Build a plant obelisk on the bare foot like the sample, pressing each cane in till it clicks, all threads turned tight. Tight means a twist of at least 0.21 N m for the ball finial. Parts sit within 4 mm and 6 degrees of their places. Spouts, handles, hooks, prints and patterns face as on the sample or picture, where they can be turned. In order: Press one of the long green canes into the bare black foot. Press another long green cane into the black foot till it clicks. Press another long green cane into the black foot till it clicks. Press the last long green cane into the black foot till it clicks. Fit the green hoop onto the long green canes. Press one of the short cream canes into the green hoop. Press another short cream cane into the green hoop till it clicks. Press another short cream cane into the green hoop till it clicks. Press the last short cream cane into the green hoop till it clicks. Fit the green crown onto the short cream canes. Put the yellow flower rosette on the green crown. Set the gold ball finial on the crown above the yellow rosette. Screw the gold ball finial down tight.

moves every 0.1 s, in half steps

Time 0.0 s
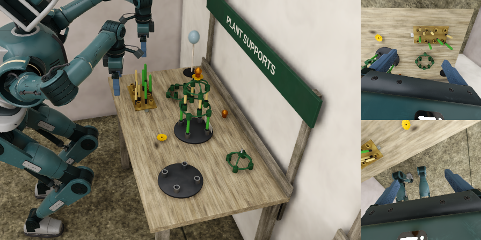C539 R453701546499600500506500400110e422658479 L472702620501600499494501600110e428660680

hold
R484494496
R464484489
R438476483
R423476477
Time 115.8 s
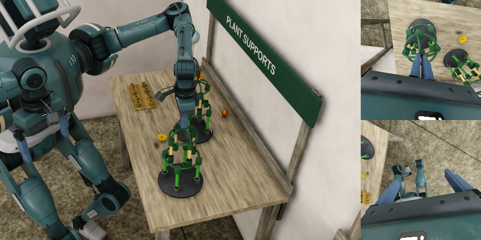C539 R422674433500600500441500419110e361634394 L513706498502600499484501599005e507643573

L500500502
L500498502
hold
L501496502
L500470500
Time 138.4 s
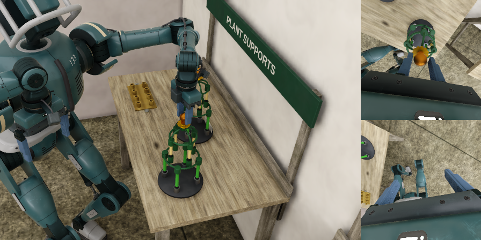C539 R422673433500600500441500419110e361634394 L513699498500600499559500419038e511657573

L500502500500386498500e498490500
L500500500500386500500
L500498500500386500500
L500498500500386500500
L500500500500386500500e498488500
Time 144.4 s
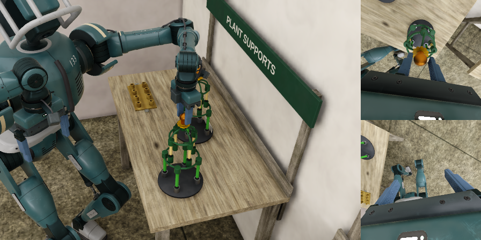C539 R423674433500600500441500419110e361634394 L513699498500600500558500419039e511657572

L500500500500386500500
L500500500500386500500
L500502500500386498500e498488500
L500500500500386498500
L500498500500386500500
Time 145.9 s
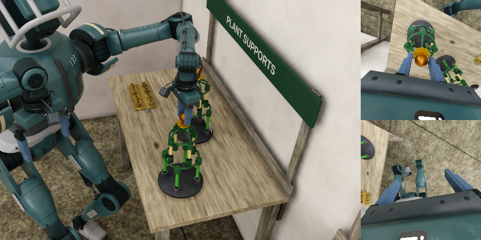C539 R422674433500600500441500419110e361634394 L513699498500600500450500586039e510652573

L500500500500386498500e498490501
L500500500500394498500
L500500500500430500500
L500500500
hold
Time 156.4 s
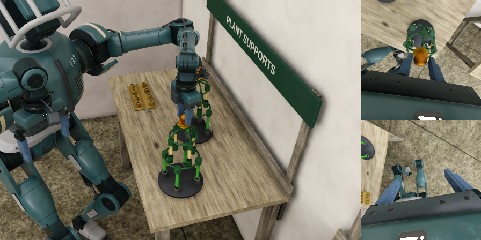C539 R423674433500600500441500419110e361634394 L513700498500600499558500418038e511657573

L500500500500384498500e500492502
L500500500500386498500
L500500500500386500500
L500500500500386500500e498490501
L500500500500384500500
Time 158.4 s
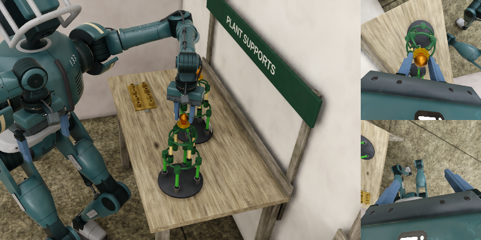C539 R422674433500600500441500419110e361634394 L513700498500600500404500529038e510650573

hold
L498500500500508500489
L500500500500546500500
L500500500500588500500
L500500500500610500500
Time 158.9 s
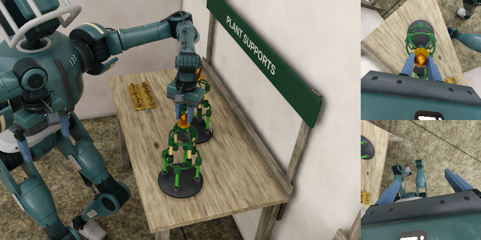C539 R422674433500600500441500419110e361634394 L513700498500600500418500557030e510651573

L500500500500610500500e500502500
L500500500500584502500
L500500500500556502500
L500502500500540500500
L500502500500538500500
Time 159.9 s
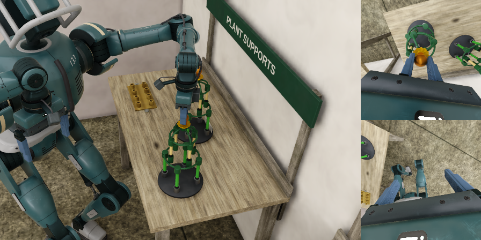C539 R422674433500600500441500419110e361634394 L513700498500600500525500597030e510653573

L500502498500614502500
L500502498500614502500
L500502498498614501500e500502500
L500502498498614501500
L499502498498610500500
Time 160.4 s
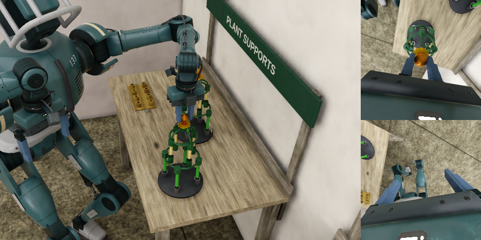C539 R422674433500600500441500419110e361634394 L513700498500600500595500530030e510655573

L498502500500584500500
L500502500500558502500
L500502498500542502500
L499502498500538502500
L498502500500538500500
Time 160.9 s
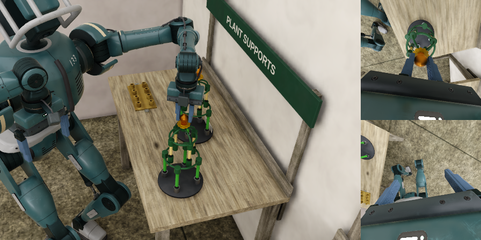C539 R422674433500600500441500419110e361634394 L513700498500600500597500476030e511656573

L498502500500542500500
L500502500500566502500e500500500
L500502500500594502500
L498502500500612502500
L498502500500610500500
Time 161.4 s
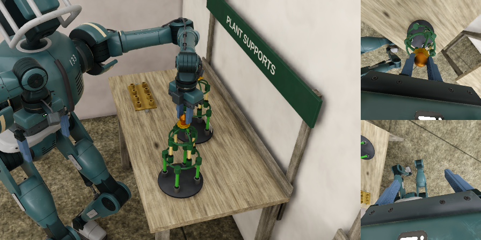C539 R422674433500600500441500419110e361634394 L513700498500600499561499420030e511657573

L499502498500584500500e500500498
L500502500500558500500
L500502500501542502500
L500502500501538502500
L500502500500536500500
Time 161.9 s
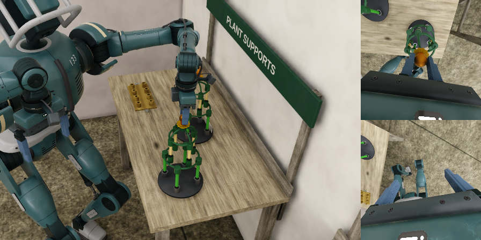C539 R422674433500600500441500419110e361634394 L513700498500600500510500401030e511658572

L500502500500542500500
L500502500500568500500
L500502500500596500500e500502500
L500502500500610500500
L500502500500614500500
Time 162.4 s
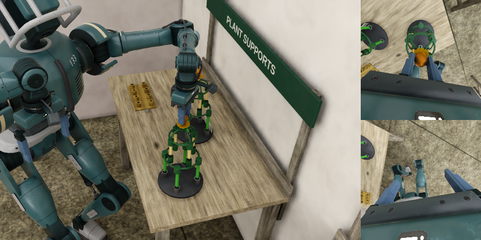C539 R422674433500600500441500419110e361634394 L513700498500600500446500416030e511659572

L500502500500614500500
L500500500500606500508e500502500
L500500500500556500500
L500500500500500500500
L500500500500470500500
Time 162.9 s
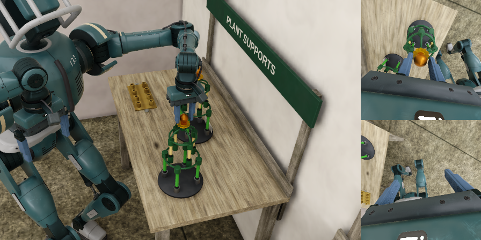C539 R422674433500600500441500419110e361634394 L513700498500600500407500463038e511660572

L500500500500464500500
L500500500500462500500
L500500500500458500500
L500500500500436500500
L500500500500410498500e499492504
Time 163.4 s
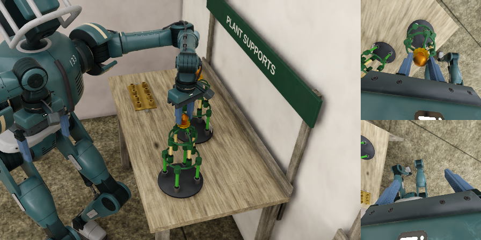C539 R423674433500600500441500419110e361634394 L513700498500600500429499430038e511660572

L500500500500396498500
L500498500500390500500
L500500500500392500500e499496504
L500500500500392500500
L500500500500390498500
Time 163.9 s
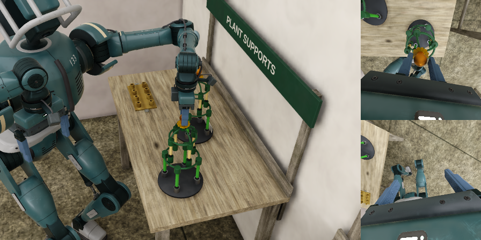C539 R422674433500600500441500419110e361634394 L513700498500600499516500401038e511658572

L500500500500390500500e499488498
L500500500500392500500
L500500500500392500500
L500500500500392500500
L500500500500390500500
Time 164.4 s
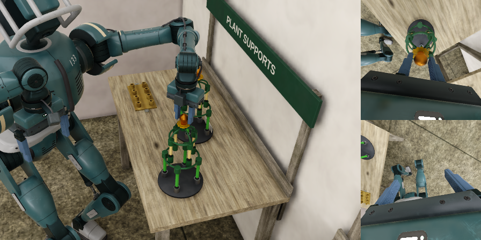C539 R422674433500600500441500419110e361634394 L513700498500600499590500457038e511657573

L500500500500390500500e498488500
L500500500500392500500
L500500500500392498500
L500500500500392500500
L500500500500392500500
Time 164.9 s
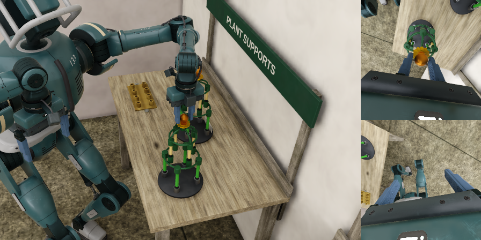C539 R422674433500600500441500419110e361634394 L513700498500600499587500550038e510655573

L500500500500398500500e499490498
L500500500500434500500
L500500500500474500500
L500500500500496500500
hold
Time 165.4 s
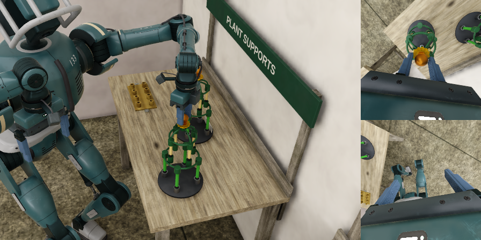C539 R423674433500600500441500419110e361634394 L513700498500600500553500585038e510654573

L500500500500508500489
L500500500500544500500
L500500500500582500500
L500500500500604500500
L500500500500608500500e500502498
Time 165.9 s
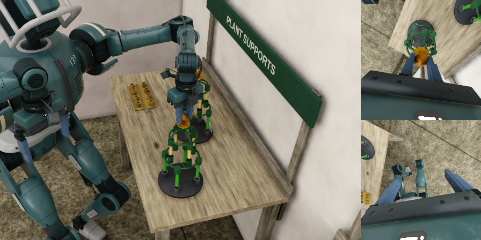C539 R423674433500600500441500419110e361634394 L513700498500600499586500551030e511655573

L500500500500610500500
L500500500500606500500
L500500500500582500500
L500500500500554500500
L500500500500540500500
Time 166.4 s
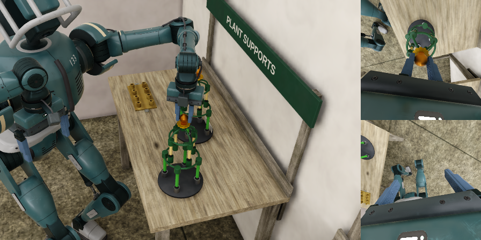C539 R423674433500600500441500419110e361634394 L513700498500600500597500475030e511657573

L500500500500536500500
L500500500500536500500
L500500500500540500500e500498502
L500500498500564500500
L500500498500592500500
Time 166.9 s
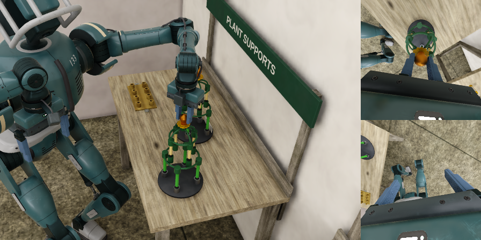C539 R422674433500600500441500419110e361634394 L513700498500600500579500439030e511657573

L500500500500606500500e500502500
L500500500500610500500
L500500500500610500500
L500500498500610500500
L500500500500610502500e500500500
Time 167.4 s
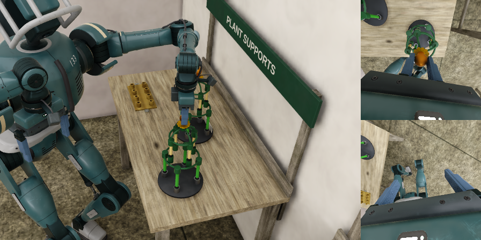C539 R423674433500600500441500419110e361634394 L513700498500600500495500400030e511659572

L500500500498610501500
L500500500498608501500
L500500498498604500500
L500500500500462500500e500498502
hold
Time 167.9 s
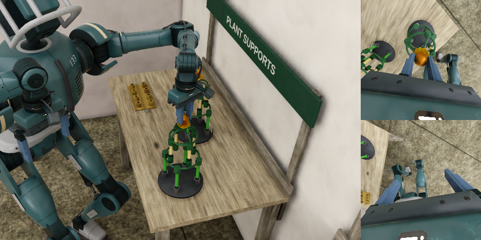C539 R422674433500600500441500419110e361634394 L513700498500600500434500425030e511659572

hold
L500500500
hold
L500502500500504500490
L500504500500512500500
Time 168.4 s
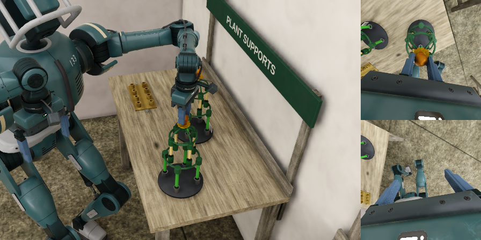C539 R422674433500600500441500419110e361634394 L513700498500600500455500411030e511659572

L500504500500520500500
L500504500502524500500
L500504500501524502500
L498504500501524502500
L498504500500522502500
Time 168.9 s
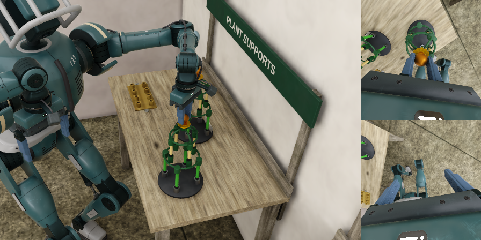C539 R422674433500600500441500419110e361634394 L513700498500600500440500420029e511659572

L498504500500518500500
L500504500500512500500
L500504500500510500500
L500504500500510500500
L500504498502512500500
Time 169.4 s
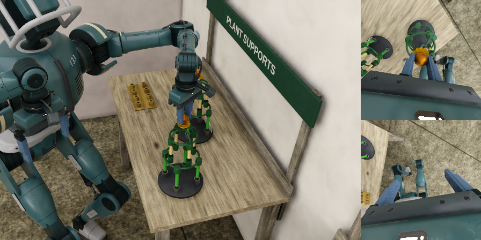C539 R422674433500600500441500419110e361634394 L513700499500600500433500425029e511660573

L500500500500498500500
hold
hold
hold
hold
L500500500500500500520
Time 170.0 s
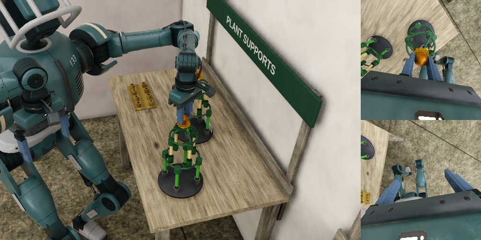C539 R422674433500600500441500419110e361634394 L513700498500600500434500425029e511660573

hold
hold
hold
hold
hold
L500490500
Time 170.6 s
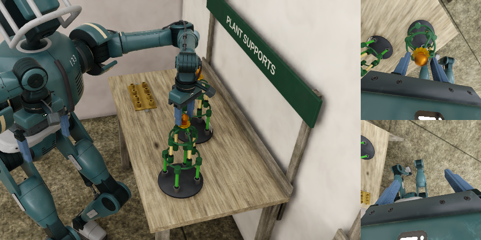C539 R422674433500600500441500419110e361634394 L513700499500600500434500425049e511660573

L500466500
L495444503
L485430513
L467432527e488458522
L448448543e483458537
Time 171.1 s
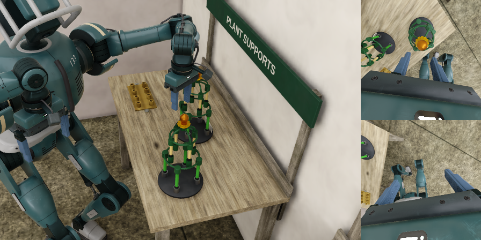C539 R423674433500600500441500419110e361634394 L508685502501600499434500425049e510654574

L436468552e483476545
L431486555501500502500e485494546
L441502547
L459518533
L475522519
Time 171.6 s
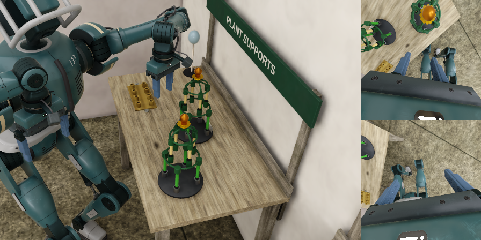C539 R422674433500600500441500419110e361634394 L495685514500600500434500425049e506651584

L490514508
hold
hold
hold
hold
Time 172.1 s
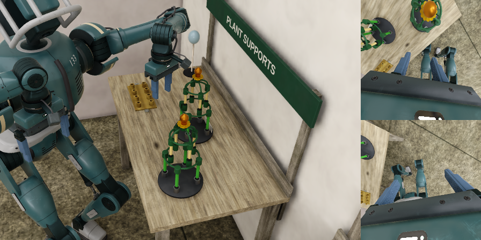C539 R422674433500600500441500419110e361634394 L494686514500600500434500425049e506652585

hold
hold
hold
hold
hold
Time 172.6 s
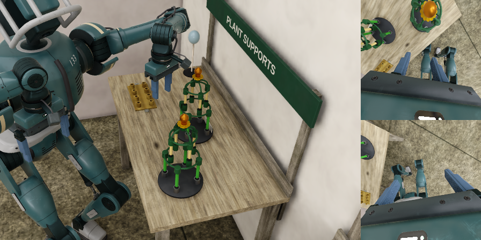C539 R422674433500600500441500419110e361634394 L494686514500600500434500425049e506652585

done
